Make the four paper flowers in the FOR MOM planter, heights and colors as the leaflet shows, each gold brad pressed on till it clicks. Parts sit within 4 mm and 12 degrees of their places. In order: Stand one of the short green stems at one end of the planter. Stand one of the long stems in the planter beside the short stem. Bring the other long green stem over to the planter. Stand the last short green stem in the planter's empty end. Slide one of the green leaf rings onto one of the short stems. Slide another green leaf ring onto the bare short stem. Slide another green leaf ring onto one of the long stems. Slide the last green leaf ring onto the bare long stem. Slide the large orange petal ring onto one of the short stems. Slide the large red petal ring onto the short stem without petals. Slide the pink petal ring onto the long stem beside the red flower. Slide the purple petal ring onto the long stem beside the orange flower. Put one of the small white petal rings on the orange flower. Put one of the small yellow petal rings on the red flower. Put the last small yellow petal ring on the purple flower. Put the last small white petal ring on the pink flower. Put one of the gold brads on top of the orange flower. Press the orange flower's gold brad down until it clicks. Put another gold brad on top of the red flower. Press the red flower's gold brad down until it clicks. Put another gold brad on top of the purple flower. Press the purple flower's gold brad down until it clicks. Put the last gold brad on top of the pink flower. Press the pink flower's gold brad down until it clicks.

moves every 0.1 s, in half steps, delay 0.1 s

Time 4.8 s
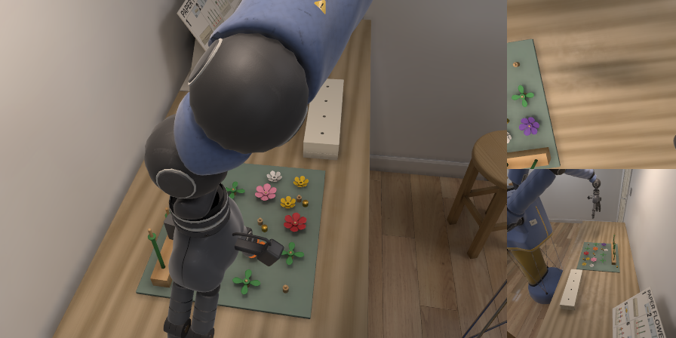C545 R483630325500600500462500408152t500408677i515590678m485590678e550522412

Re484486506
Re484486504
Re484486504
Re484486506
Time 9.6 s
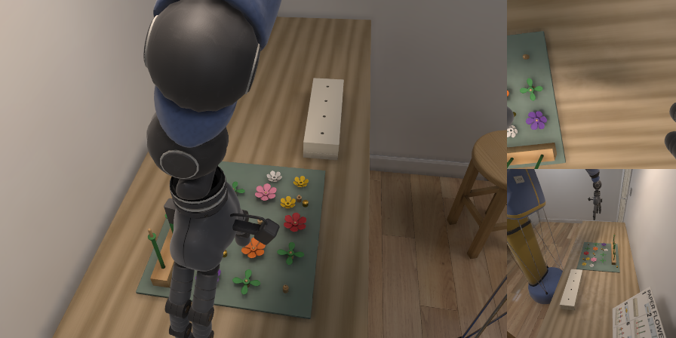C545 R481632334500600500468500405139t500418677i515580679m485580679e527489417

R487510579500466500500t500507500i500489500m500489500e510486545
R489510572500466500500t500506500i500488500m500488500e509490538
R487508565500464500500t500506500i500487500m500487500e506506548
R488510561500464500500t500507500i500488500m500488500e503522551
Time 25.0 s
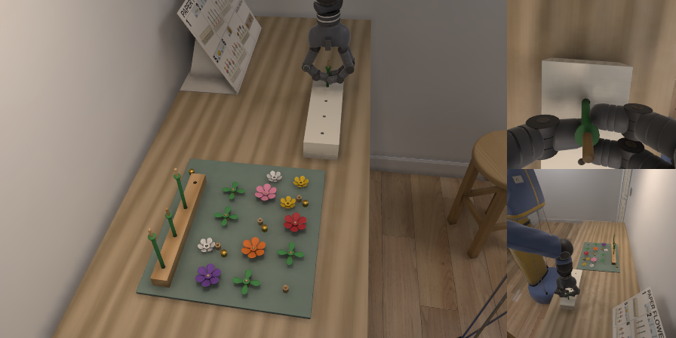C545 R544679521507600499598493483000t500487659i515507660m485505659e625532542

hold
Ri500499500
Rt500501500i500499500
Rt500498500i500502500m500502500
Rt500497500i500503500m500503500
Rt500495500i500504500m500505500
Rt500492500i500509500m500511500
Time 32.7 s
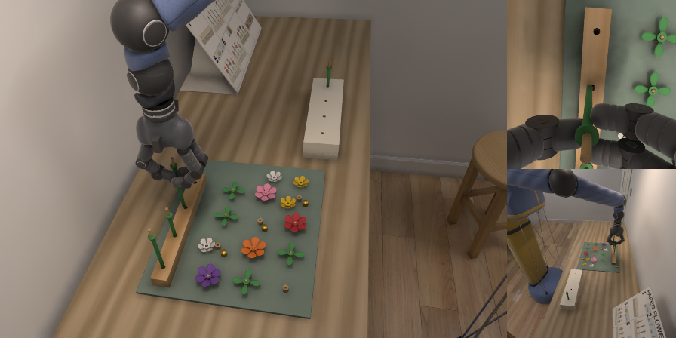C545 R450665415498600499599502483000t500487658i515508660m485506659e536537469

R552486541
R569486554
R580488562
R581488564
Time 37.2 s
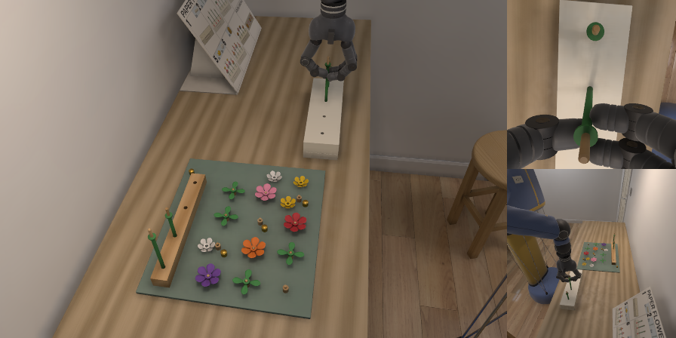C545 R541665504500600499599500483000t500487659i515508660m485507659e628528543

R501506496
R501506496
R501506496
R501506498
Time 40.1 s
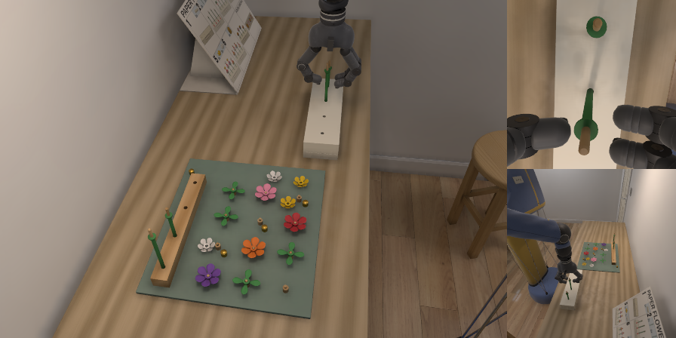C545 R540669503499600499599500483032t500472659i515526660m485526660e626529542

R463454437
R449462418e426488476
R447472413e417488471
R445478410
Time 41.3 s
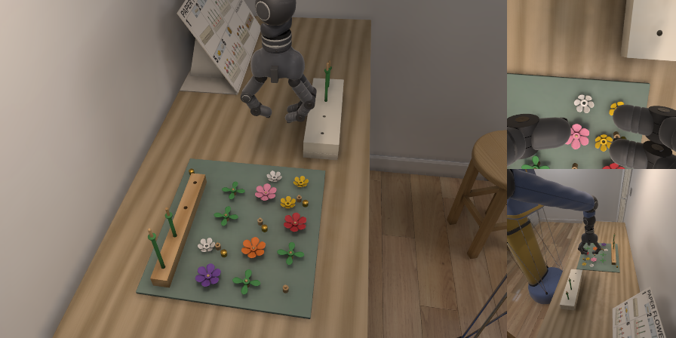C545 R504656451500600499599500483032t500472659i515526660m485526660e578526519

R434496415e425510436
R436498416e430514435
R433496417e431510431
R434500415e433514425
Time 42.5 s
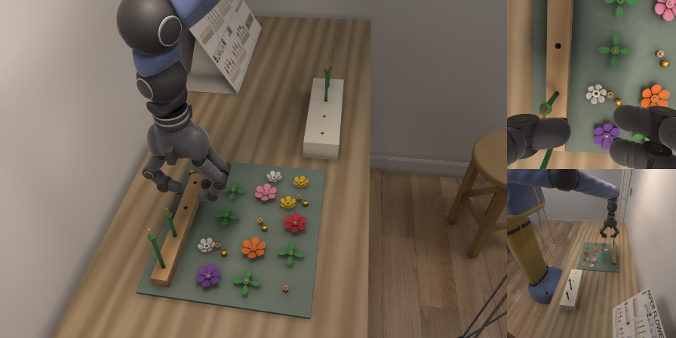C545 R459657396501600500599499483032t500472659i515526660m485526660e535532466

R435500418e458512389
R444500429e467508400
R458498446
R474498463
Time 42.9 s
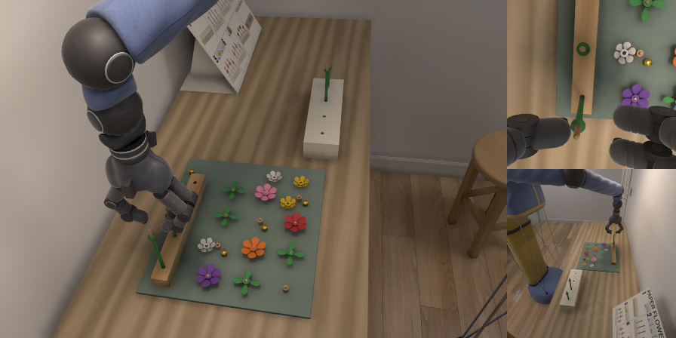C545 R445658379501600500598499482032t500472659i515526660m485526660e526534443

R485498479
R495498490
hold
hold
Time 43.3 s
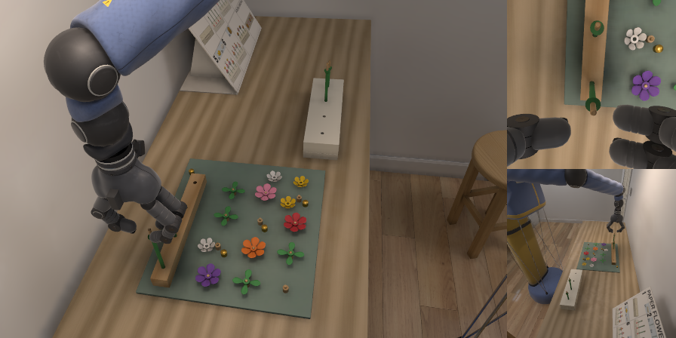C545 R442658375500600500598500482032t500472659i515526660m485526660e524535435

hold
hold
hold
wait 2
R502516499t500507500i500495500m500495500
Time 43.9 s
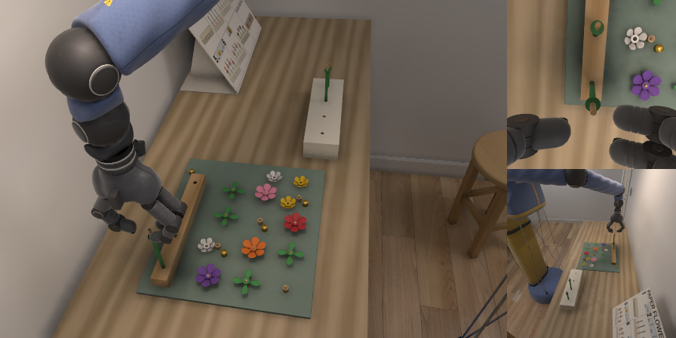C545 R442658375500600500598500482032t500472659i515526660m485526660e524535436

R504534499499498502500
R504546499t500506500i500495500m500495500
R502548501499500502500t500503500i500495500m500495500
R502544499499500502500t500502500i500495500m500495500
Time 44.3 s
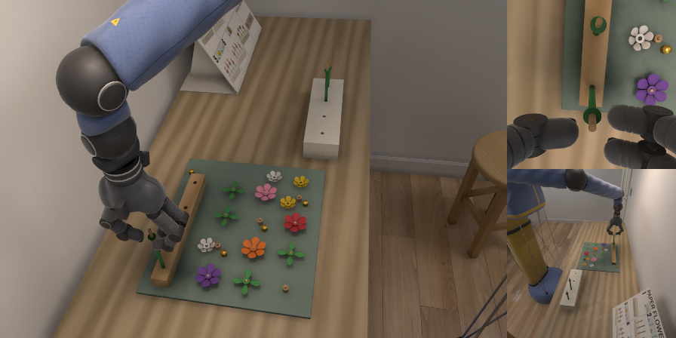C545 R442666375499600500599501483020t500478659i515522660m485521660e525539435

R502532499t500502500i500495500m500495500
R502518499t500503500i500495500m500495500
R503510497t500504500i500495500m500495500
Rt500504500i500495500m500495500
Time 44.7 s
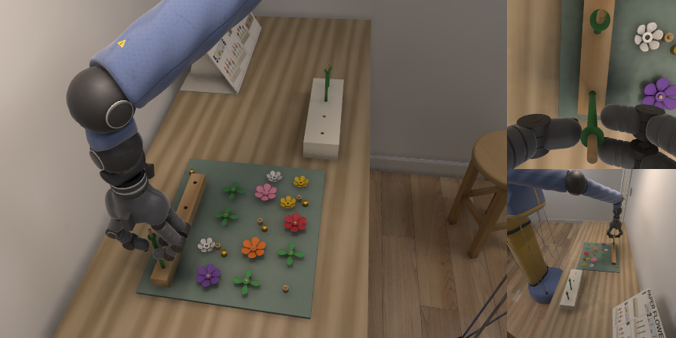C545 R442673376499600499599501483012t500481659i515516660m485515660e525544435

Rt500504500i500495500m500495500
Rt500504500i500495500m500495500
Rt500504499i500495500m500495500
Rt500505499i500496500
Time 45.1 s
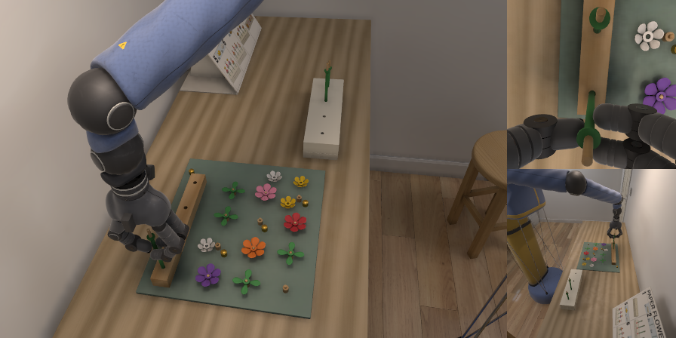C545 R442673376499600499599501483002t500486659i515510660m485509660e525545434

Rt500501499i500499499m500500499
Rt500502498i500498498m500500499
hold
R502492499t500503498i500496498m500498499
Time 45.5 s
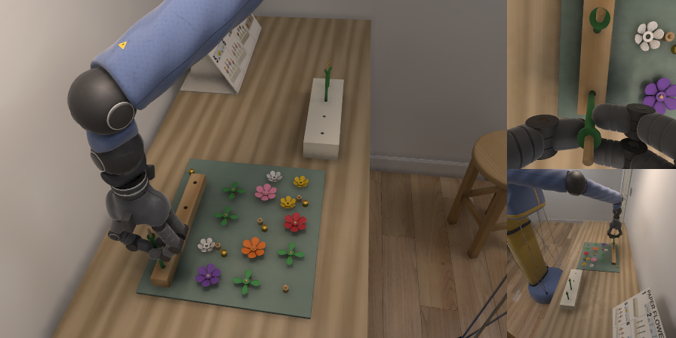C545 R442673376499600499599501483000t500487659i515510660m485508659e525545434

R502486499
R502482499m500498500
R502480499
R501484498
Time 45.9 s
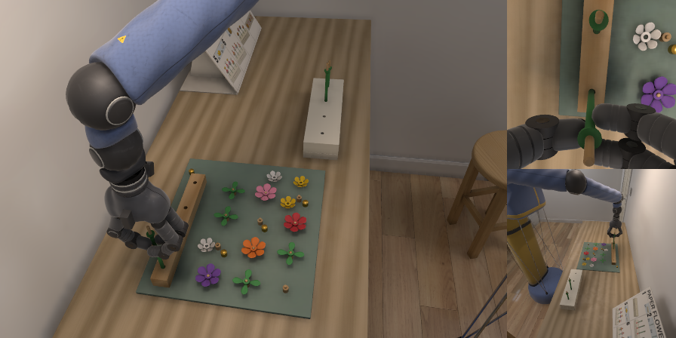C545 R443671375498600499599501483000t500487659i515510660m485506659e525543435

hold
hold
hold
R502480499
R506462502
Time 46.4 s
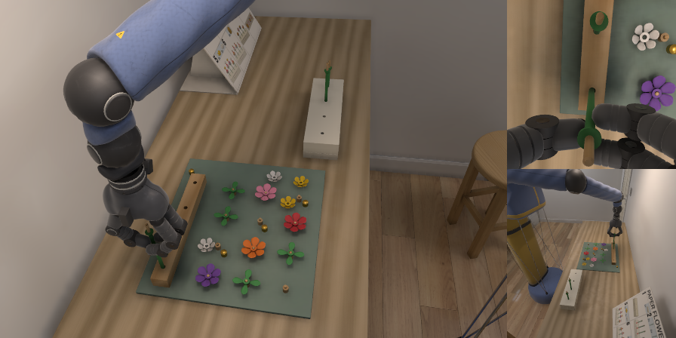C545 R442669375499600499599501483000t500487659i515510660m485506659e525542435

R516468517
R530486532
R548492554
R562492573
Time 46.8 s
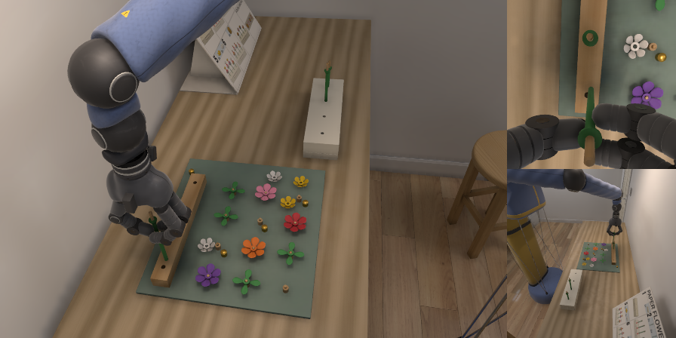C545 R446664379498600500599502483000t500487659i515510660m485506659e526538443

R569492581e535486598
R571490582e538486595
R569490581e543486592
R570494580
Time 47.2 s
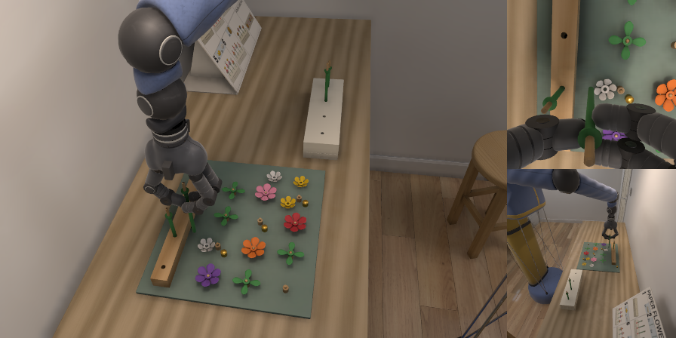C545 R460662397497600500599502483000t500487659i515510660m485506659e535535466

R569492581501500496500
R571492582
R569492581
R569492581
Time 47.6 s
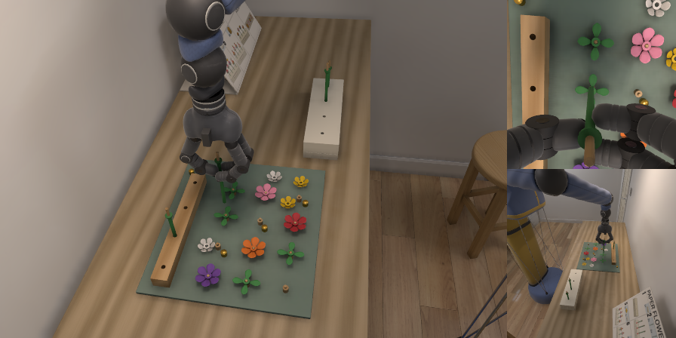C545 R473661413498600500599502483000t500487659i515510660m485506659e546532486

R569492581
R569492581e562484571
R569492581
R568490579501500498500
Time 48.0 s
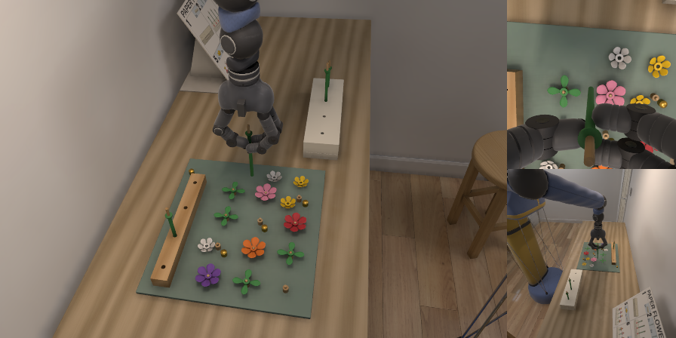C545 R491660435499600500599501483000t500487659i515510660m485506659e561529504

R572492580
R570490580
R570490580503500497500e575486556
R573490578e578484553
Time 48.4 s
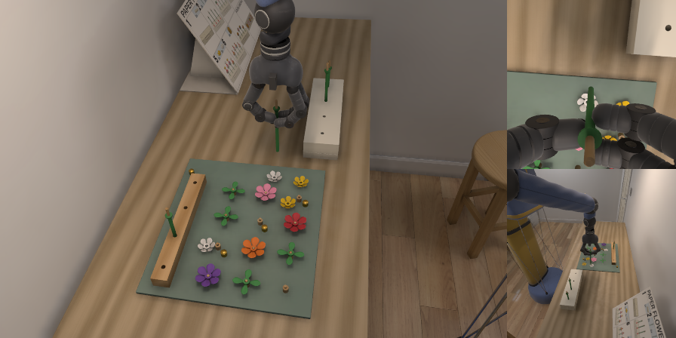C545 R506658454499600500599501483000t500487659i515510660m485506659e579527520

R574494574e583494550
R578498574e591500550
R579500570e592498547
R577502565e592500542
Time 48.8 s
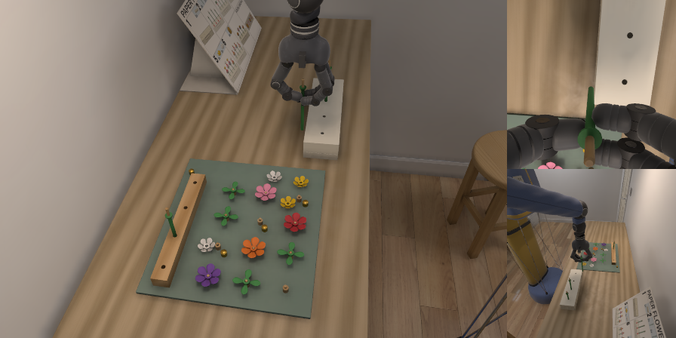C545 R521658469500600501599500483000t500487659i515510660m485506659e598524531

R562504552e574504531
R547504537t500502499i500495497e556506521
R529500521e536504513
R516498511e517502505
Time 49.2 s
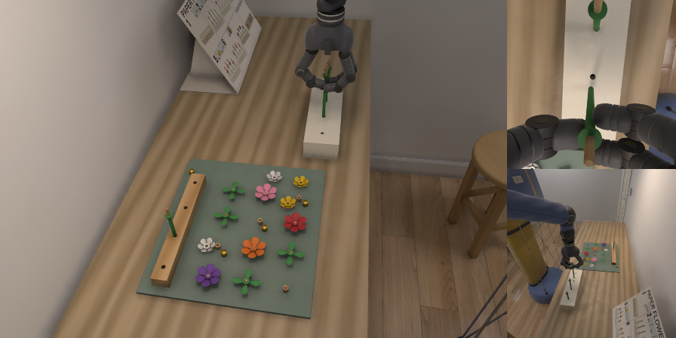C545 R537659484500600501599500483000t500487659i515510660m485506659e615524539

hold
hold
Rt500501500i500496498m500501500
hold
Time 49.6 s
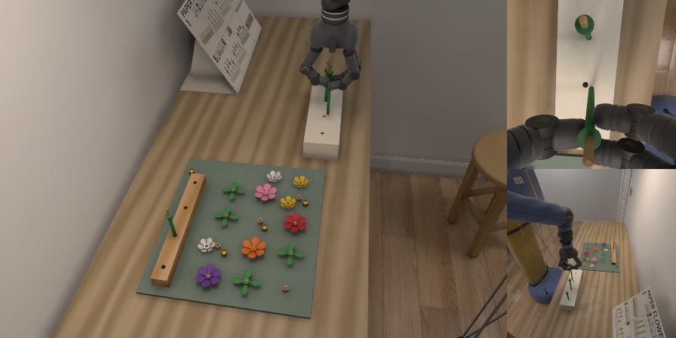C545 R539659486500600501599500483000t500487659i515510660m485506659e617524539

hold
R498498499t500502499
R495498503498500501500
R493500504
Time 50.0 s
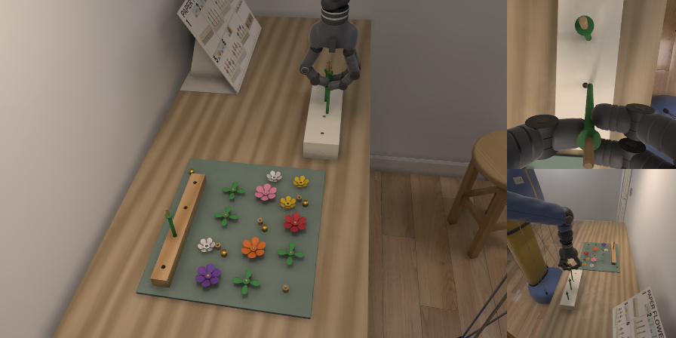C545 R539659486500600501599500483000t500486659i515509660m485506659e617524539

R495500503
R496502501
R498504499
R501506498
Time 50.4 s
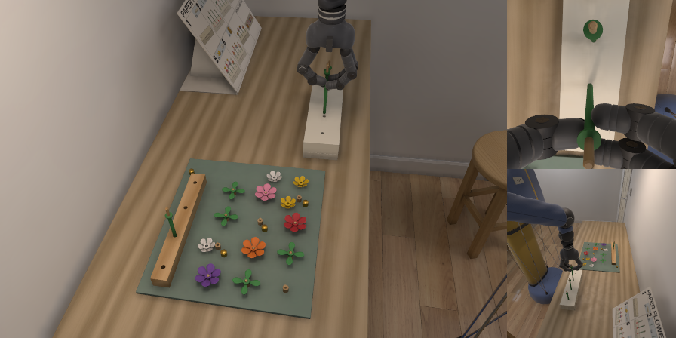C545 R537660487500600500599500483000t500486659i515509660m485506659e617525539

R501506498
R501506498499500502500
R501506496
R501496496500500500500
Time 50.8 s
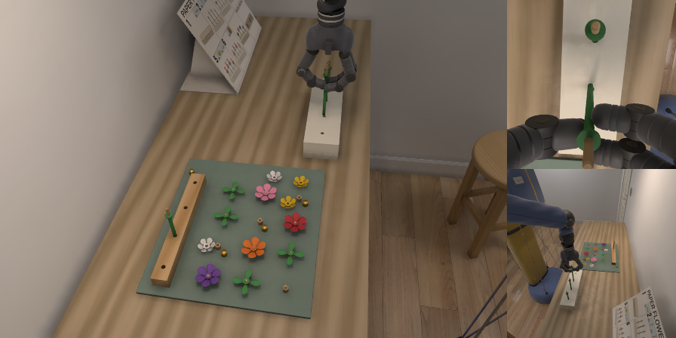C545 R537662487500600500599500483000t500486659i515509660m485506659e617526539

hold
hold
hold
hold
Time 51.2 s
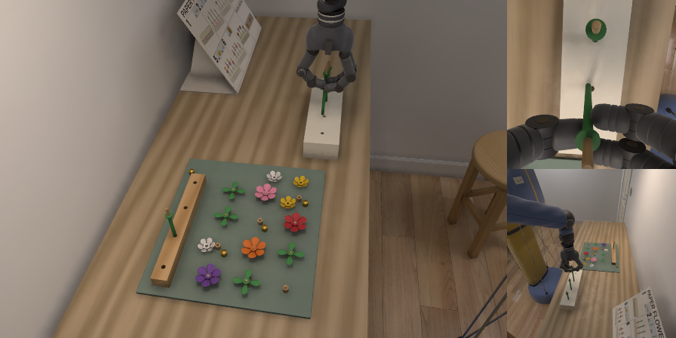C545 R537662487500600500599500483000t500487659i515508659m485506659e617526539

hold
R503486497
R504476495
R509480490
R515492486
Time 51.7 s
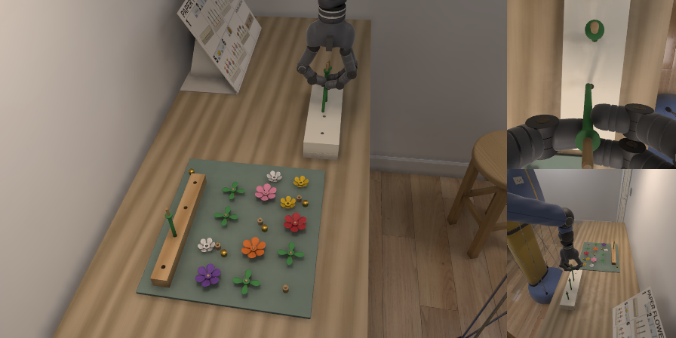C545 R537660487499600500599501483000t500487659i515508659m485506659e618525540

hold
R504498495
hold
hold
R500498500498500499500
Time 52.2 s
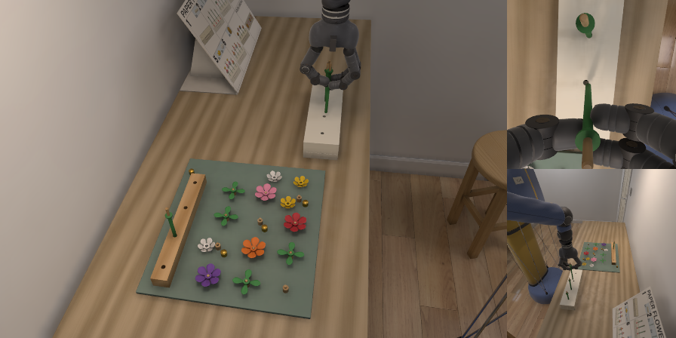C545 R539659485500600500599500483000t500487659i515508659m485506659e618525540

R497498503497500497500
R494500505497500497500
R495502503497500497500
R498504501
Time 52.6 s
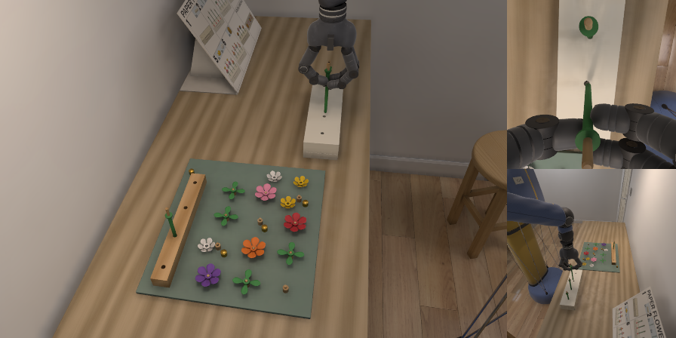C545 R538659486501600498599499483000t500487659i515508659m485506659e618525540

R498506499498500499500i500498500
R501506498
R501506498
R501506498
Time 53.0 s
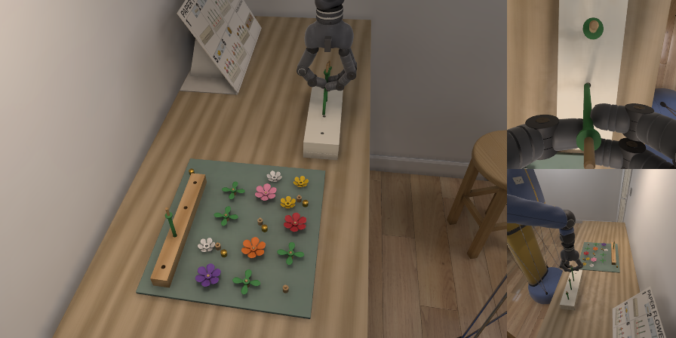C545 R537661487502600496599497483000t500487659i515508660m485506659e618526540

R501506496
R501506496
R501508496
R501508498t500502499
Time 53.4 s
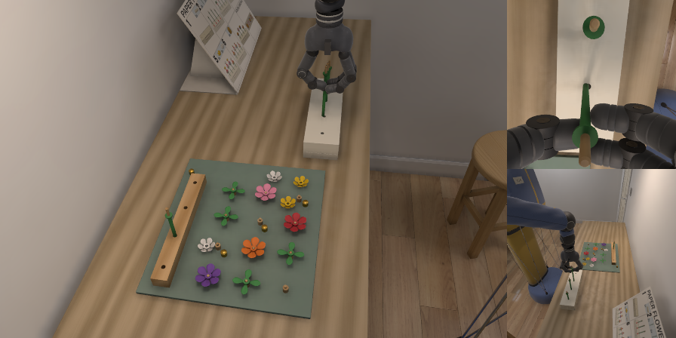C545 R537663487502600496599497483000t500488658i515507660m485506659e617527539

R501508498
R501508496m500499500
R501506496t500501500i500499500
R501506496
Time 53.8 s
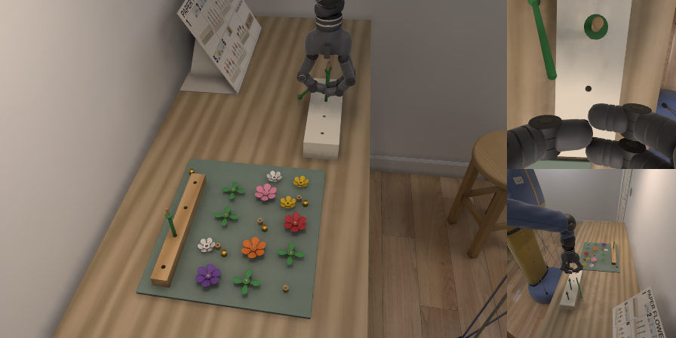C545 R537666487502600496599497483000t500489658i515507660m485506659e617529539

R501506496t500502499i500498499m500499499
R501506498
R501506498m500498499
R503508497m500499500e496500499
